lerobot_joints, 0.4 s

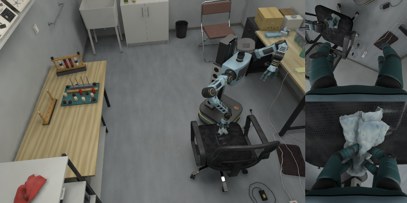R joints 23 100 -74 125 -117 45 -10, 248 -405 485, 0 0 -100, -67 -74 0, 6, tips 20 2 129, 19 25 130, -19 15 128, -19 -8 126. L joints 130 25 -88 100 -50 81 148, 360 -35 943, 5 -33 -94, 38 88 -29, 112, tips 19 66 131, 19 -66 131, -19 -66 131, -19 66 131. Torso joints 421. Base. Camera 721 -1717 2262, -51 44 -74, 69 72 -5
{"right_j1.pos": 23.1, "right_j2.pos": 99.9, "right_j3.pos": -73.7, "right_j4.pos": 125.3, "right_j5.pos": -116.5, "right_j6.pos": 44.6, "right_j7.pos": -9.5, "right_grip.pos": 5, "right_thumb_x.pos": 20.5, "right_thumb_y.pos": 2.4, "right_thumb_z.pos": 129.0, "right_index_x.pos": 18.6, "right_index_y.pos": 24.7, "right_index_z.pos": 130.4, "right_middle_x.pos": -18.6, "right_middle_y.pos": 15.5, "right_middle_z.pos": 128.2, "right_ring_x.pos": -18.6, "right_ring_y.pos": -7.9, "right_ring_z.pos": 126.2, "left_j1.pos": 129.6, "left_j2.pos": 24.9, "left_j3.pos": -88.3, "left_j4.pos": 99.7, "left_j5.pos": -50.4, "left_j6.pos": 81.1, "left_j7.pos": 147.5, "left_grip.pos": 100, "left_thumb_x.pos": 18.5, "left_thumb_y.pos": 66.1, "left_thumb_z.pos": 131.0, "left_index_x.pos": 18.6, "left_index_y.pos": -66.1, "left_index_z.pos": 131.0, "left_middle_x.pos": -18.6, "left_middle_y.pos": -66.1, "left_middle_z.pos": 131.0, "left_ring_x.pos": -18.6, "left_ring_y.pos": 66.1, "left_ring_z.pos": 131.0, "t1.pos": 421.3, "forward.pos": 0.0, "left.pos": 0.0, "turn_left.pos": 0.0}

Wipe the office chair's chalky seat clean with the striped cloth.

{"right_j1.pos": 24.6, "right_j2.pos": 96.7, "right_j3.pos": -69.9, "right_j4.pos": 111.7, "right_j5.pos": -102.5, "right_j6.pos": 46.3, "right_j7.pos": -26.6, "right_grip.pos": 0, "right_thumb_x.pos": 18.5, "right_thumb_y.pos": 22.9, "right_thumb_z.pos": 115.0, "right_index_x.pos": 18.6, "right_index_y.pos": -10.7, "right_index_z.pos": 113.1, "right_middle_x.pos": -18.6, "right_middle_y.pos": -9.2, "right_middle_z.pos": 115.0, "right_ring_x.pos": -18.6, "right_ring_y.pos": 12.2, "right_ring_z.pos": 113.9, "left_j1.pos": 129.5, "left_j2.pos": 24.7, "left_j3.pos": -88.4, "left_j4.pos": 99.5, "left_j5.pos": -50.4, "left_j6.pos": 81.1, "left_j7.pos": 147.5, "left_grip.pos": 100, "left_thumb_x.pos": 18.5, "left_thumb_y.pos": 66.1, "left_thumb_z.pos": 131.0, "left_index_x.pos": 18.6, "left_index_y.pos": -66.1, "left_index_z.pos": 131.0, "left_middle_x.pos": -18.6, "left_middle_y.pos": -66.1, "left_middle_z.pos": 131.0, "left_ring_x.pos": -18.6, "left_ring_y.pos": 66.1, "left_ring_z.pos": 131.0, "t1.pos": 421.1, "forward.pos": -0.1, "left.pos": -0.1, "turn_left.pos": 0.0}
